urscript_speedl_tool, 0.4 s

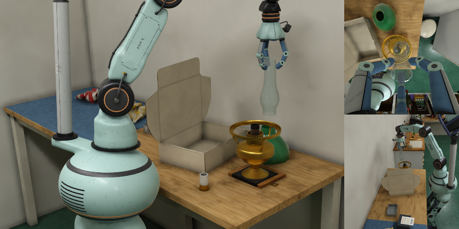R 319 390 1690, 0 100 0, 16 0 -99, 36, tips 0 -26 146, 22 13 146, -23 12 146. Base. Camera 1592, -2 31 95, 100 5 0

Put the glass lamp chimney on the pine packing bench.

speedl(in_tool([0.185, 0.014, 0.111, 0.01, -0.01, 0.59]), a=5)
rq_move(218)
set_thumb([0.000, 0.000, 0.000])
set_index([0.000, 0.000, 0.000])
set_middle([0.000, 0.000, 0.000])
set_base([0.000, 0.000, 0.000])
